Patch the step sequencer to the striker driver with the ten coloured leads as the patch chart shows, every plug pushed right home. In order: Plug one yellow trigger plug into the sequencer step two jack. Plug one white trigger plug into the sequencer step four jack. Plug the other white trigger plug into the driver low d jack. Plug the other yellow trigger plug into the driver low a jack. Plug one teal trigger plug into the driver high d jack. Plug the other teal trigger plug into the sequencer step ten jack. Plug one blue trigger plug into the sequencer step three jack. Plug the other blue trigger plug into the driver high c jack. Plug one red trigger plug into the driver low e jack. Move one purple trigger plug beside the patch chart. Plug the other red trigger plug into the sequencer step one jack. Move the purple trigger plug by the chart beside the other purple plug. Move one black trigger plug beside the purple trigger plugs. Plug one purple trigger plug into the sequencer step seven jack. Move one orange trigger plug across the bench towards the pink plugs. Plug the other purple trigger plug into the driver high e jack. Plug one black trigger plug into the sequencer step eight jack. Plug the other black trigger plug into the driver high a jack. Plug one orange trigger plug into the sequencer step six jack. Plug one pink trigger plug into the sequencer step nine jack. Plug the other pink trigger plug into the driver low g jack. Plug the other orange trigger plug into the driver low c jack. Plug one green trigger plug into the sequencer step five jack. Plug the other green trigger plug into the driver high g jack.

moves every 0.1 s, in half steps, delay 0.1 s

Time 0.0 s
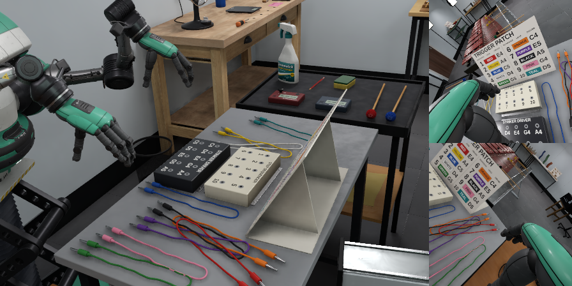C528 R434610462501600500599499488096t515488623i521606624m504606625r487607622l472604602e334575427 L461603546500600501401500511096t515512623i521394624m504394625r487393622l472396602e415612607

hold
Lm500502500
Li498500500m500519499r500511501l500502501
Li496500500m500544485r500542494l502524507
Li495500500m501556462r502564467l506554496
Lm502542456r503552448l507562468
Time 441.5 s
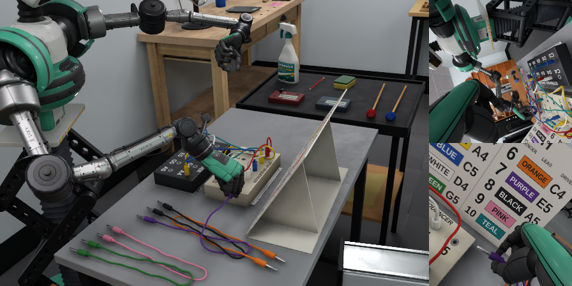C528 R499667504503600508595500468001t516535624i516559626m507545563r490543556l478542551e398628469 L507619618524543413596501527008t515470624i515437625m506457574r490460566l478461559e440580655

R435496455501462502500
R435498455503462501500
R438498460503462501500
R439500467501462502500
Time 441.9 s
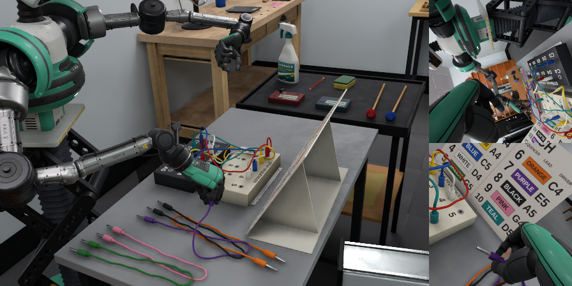C528 R485666495500600509600500494001t515535624i516559626m507545563r490543556l478542551e384617455 L507619618524543413596501527008t515470624i515437625m506457574r490460566l478461559e440580655

R443502484501462502500
R445504501503462501500
R447508512503462501500
R449508513501462502500
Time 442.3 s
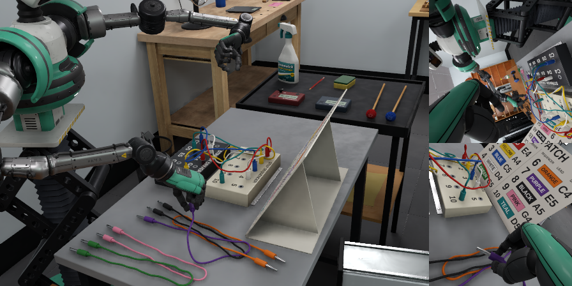C528 R472666492498600509597500525001t515535624i516559626m507545563r490543556l478542551e374599446 L507619618524543413596501527008t515470624i515437625m506457574r490460566l478461559e440580655

R447508515501462502500
R448508516500462500500
R448508516500462500500
R448508516503462501500
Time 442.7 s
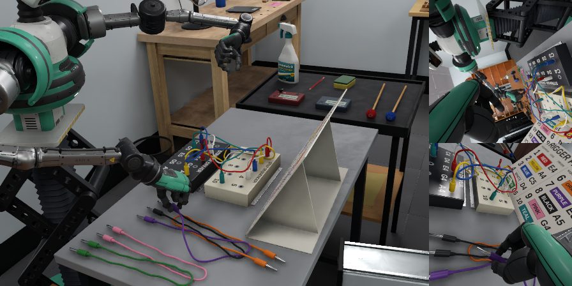C528 R461668496495600507586500550001t515535624i516559626m507545563r490543556l478542551e373589443 L507619618524543413596501527008t515470624i515437625m506457574r490460566l478461559e440580655

R447510515503462501500
R448510516501460502500
R448510516501462502500
R447512515501464502500
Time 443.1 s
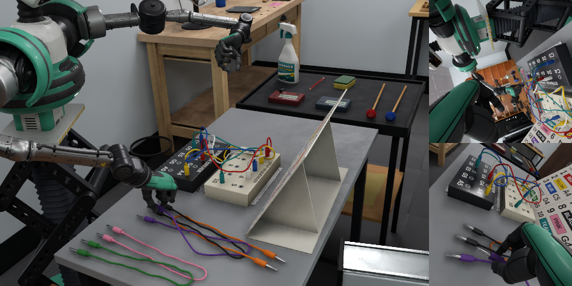C528 R452670499494600506572500570001t515535624i516559626m507545563r490543556l478542551e373583443 L507619618524543413596501527008t515470624i515437625m506457574r490460566l478461559e440580655

R450520508500468500500
R452528501500474500500
R457536498500480500500
R463536496501484502500
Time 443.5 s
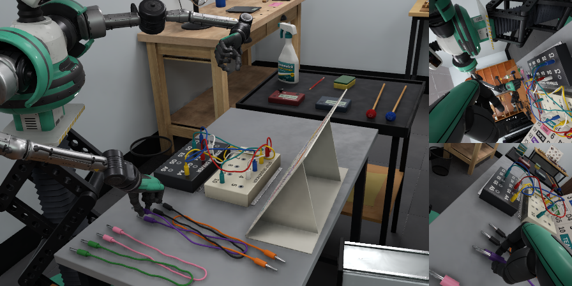C528 R441674501492600505554500584001t515535624i516559626m507545563r490543556l478542551e374580443 L507619618524543413596501527008t515470624i515437625m506457574r490460566l478461559e440580655

R474532498501488502500
R486526497
R494518499
R499510498
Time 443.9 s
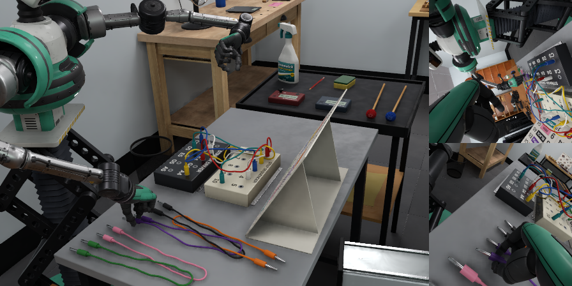C528 R435682500491600504546500589001t515535624i516559626m507545563r490543556l478542551e373584443 L507619618524543413596501527008t515470624i515437625m506457574r490460566l478461559e440580655

R500504500
Rt502514495i502485494
hold
hold
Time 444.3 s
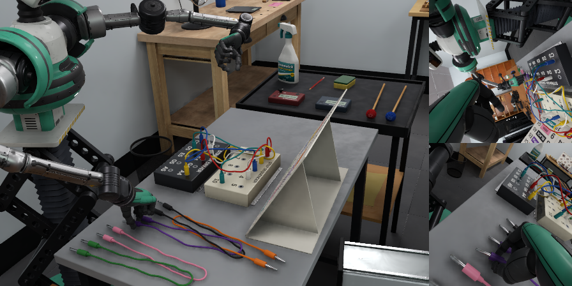C528 R435683500491600504547500588001t515535624i516559626m507545563r490543556l478542551e372585443 L507619618524543413596501527008t515470624i515437625m506457574r490460566l478461559e440580655

Rt501508498i501493498
Rt500501500i500501500
Rt500499500i500501500
Rt500499500i500502500
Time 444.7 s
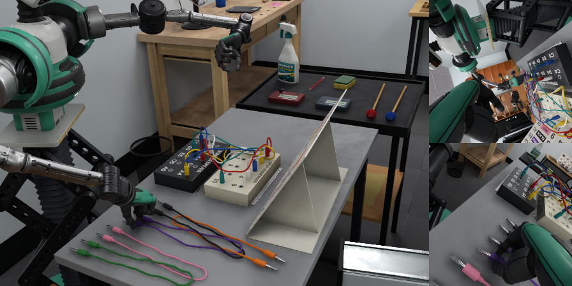C528 R435683500491600504547500588003t514534625i516560626m507545563r490543556l478542551e372585443 L507619618524543413596501527008t515470624i515437625m506457574r490460566l478461559e440580655

Rt500498500
Rt500498500i499502500
Rt500497500i499503500m500500502r500499502l500499501
Rm500498504r500499504l500499504
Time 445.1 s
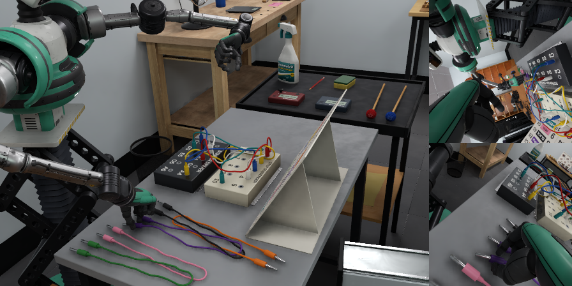C528 R435683500491600504547500588006t514532625i516561626m507545563r490543556l478542551e372585443 L507619618524543413596501527008t515470624i515437625m506457574r490460566l478461559e440580655

Rt501499500i500501500m500499507l501498506
Rm500500504r500499506
R500492500m499500503l500500502
R500480500m499500502r499500503l500500502
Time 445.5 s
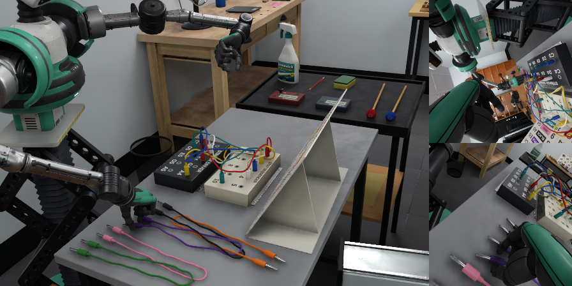C528 R435682500491600504547500588008t515531625i515564626m507544569r490541562l479539556e372584443 L507619618524543413596501527008t515470624i515437625m506457574r490460566l478461559e440580655

R507466507499504498500r500500502
R517456518499510498500m500500502r500500502
R528458534500518500500m500500502l500500502
R540468548502526499500m500500502r500500502
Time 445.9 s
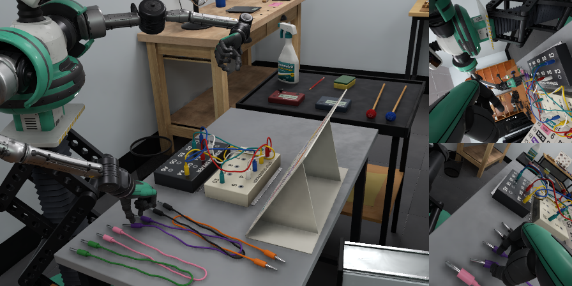C528 R437676501492600504549501587008t515531625i515564626m506543571r490541564l478539558e374579443 L507619618524543413596501527008t515470624i515437625m506457574r490460566l478461559e440580655

R543480548501528497500m500500502l501500501
R536486536501522497500m500500502
R523490523499514498500
hold
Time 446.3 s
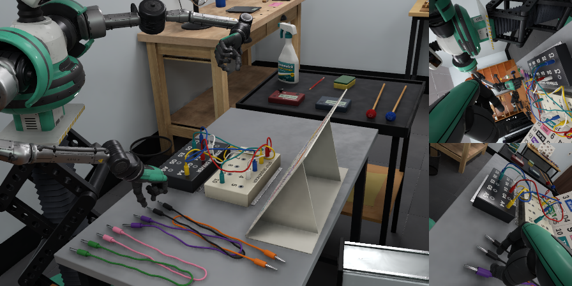C528 R445671510494600506564500577008t515531625i515564626m506543573r490541566l479539559e372589443 L507619618524543413596501527008t515470624i515437625m506457574r490460566l478461559e440580655

R502498503500502500500
hold
hold
R504512502500496500500
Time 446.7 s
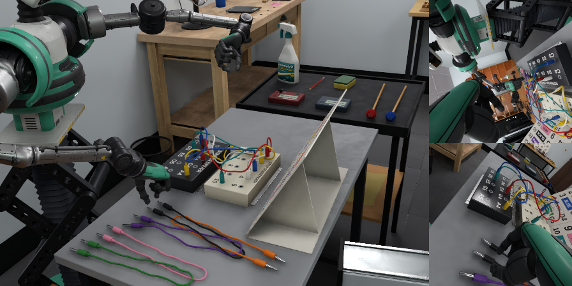C528 R446671512494600506566500575008t515531625i515564626m506543574r490541566l479539559e372591444 L507619618524543413596501527008t515470624i515437625m506457574r490460566l478461559e440580655

R509524506500492500500
R511534509500490500500
R512536511500490500500
R508534509502492499500
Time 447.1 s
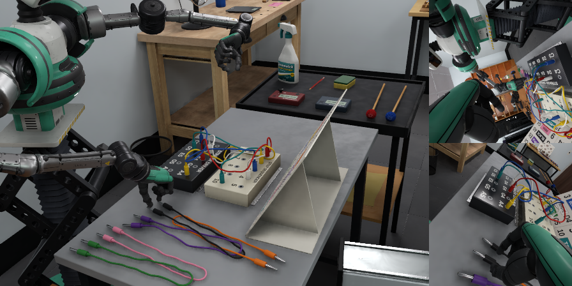C528 R448675513493600505562500578008t515531625i515564626m506543574r490541566l479539559e372600446 L507619618524543413596501527008t515470624i515437625m506457574r490460566l478461559e440580655

R503530505
R500526500
R500524500
R500518500
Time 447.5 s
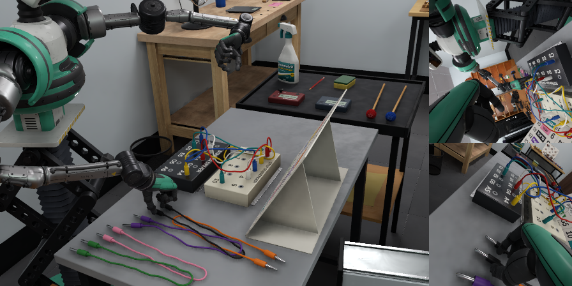C528 R449682514493600506560499580008t515531625i515564626m506543574r490541566l479539559e372608448 L507619618524543413596501527008t515470624i515437625m506457574r490460566l478461559e440580655

R500510500
R499506498
hold
hold
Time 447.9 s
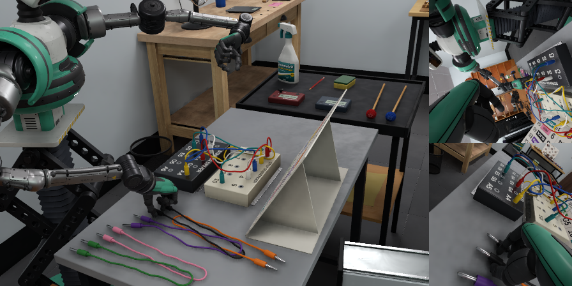C528 R449684514494600506560499580008t515530625i515563626m506543574r490541566l479539559e372609449 L507619618524543413596501527008t515470624i515437625m506457574r490460566l478461559e440580655

Rt499505500i500494500
hold
Rt500506500i501493500
Rt500506499i501492499
Rt501505499i501493498r500500499
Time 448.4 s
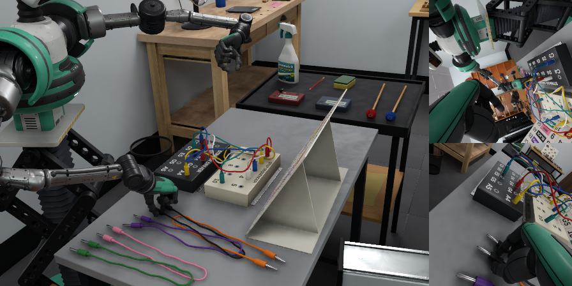C528 R450684514494600506560498580003t515534625i516560627m506543574r490541566l479539559e372609449 L507619618524543413596501527008t515470624i515437625m506457574r490460566l478461559e440580655

Rt501510497i502488496m500500498r500500497l500500498
Rt502515495i503483494m500500497
Ri503484494r500500497l500500497
Rt501516495i503482494m500500497r500500497
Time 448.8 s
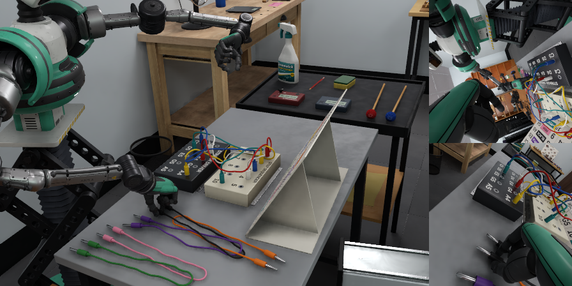C528 R450684514494600506560498580001t515536625i516559626m506543571r490541563l479540557e372609449 L507619618524543413596501527008t515470624i515437625m506457574r490460566l478461559e440580655

Rm500500497l501501498
Rm500500497r500500497l501501498
hold
Rm500500497r500500497l500500498
hold
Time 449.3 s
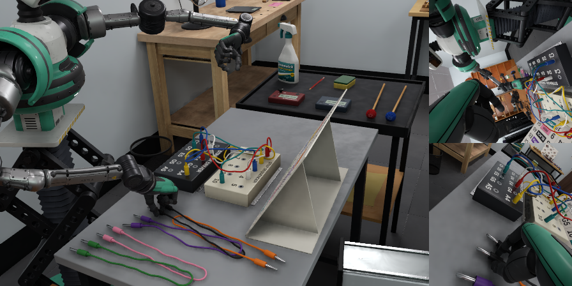C528 R450684514494600506560498580001t515535625i516559627m506543568r490541560l479541554e372609449 L507619618524543413596501527008t515470624i515437625m506457574r490460566l478461559e440580655

Rm500500497r500501497l500500498
hold
Rt502516494m500501497l500501498
R496506498
R497502499r499501499
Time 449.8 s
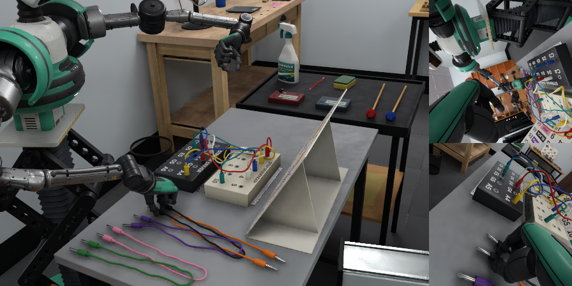C528 R450684514494600506560498580001t515535625i516559627m506544565r491541557l479541552e372609449 L507619618524543413596501527008t515470624i515437625m506457574r490460566l478461559e440580655

R500498500
R500492500
R500482500
R500472500
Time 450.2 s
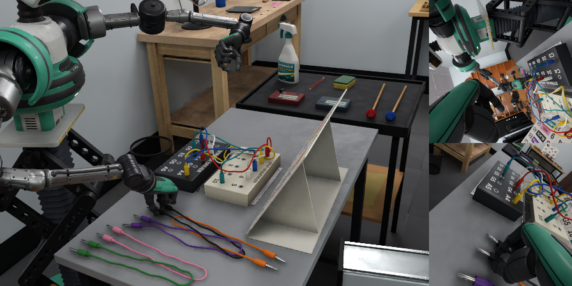C528 R450683514494600506560499580001t515535624i516558627m506544563r490542556l478541551e372609449 L507619618524543413596501527008t515470624i515437625m506457574r490460566l478461559e440580655

R499462498
R499452498
R498444497499498503500
R499442496
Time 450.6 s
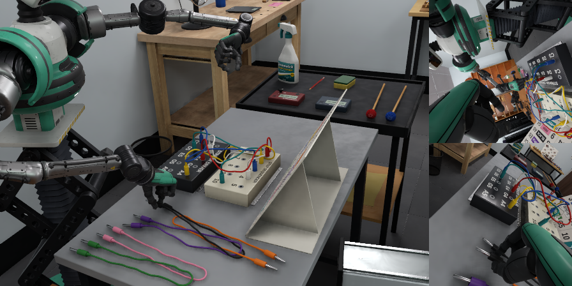C528 R450676514494600506560499580001t515535624i516558627m506544563r490542556l478541551e372604447 L507619618524543413596501527008t515470624i515437625m506457574r490460566l478461559e440580655

R500442493500498500500
R501446487500498500500
R503454469500496500500
R509468446501496502500t503515495r500501499
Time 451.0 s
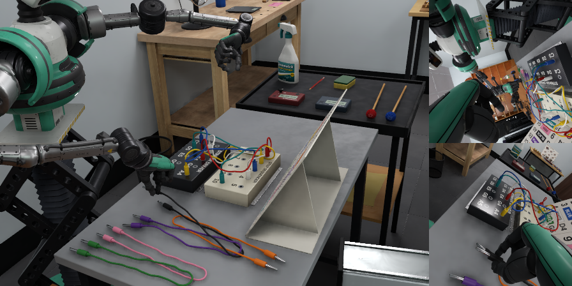C528 R449664512493600505559500581001t515535624i516558627m506544563r490542556l478541551e373593444 L507619618524543413596501527008t515470624i515437625m506457574r490460566l478461559e440580655

R511478427501494502500
R512482419501494502500
R508486419498494501500
R496494423498494501500
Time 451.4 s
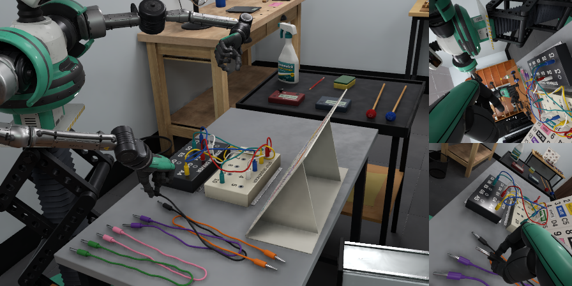C528 R451658499492600505555500583001t515535624i516558627m506544563r490543556l478541551e374577443 L507619618524543413596501527008t515470624i515437625m506457574r490460566l478461559e440580655

R479504430500492500500
R462516437500492500500
R458526463500494500500
R467532501498494501500
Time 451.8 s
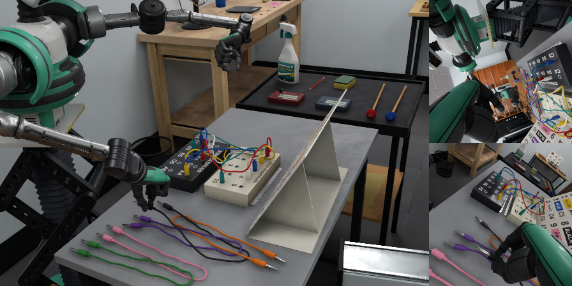C528 R447659484492600504551500586001t515535624i516558627m506544563r490543556l478541551e373566444 L507619618524543413596501527008t515470624i515437625m506457574r490460566l478461559e440580655

R480536535498494501500
R490538556
R494542548500498500500
R495548525500498500500
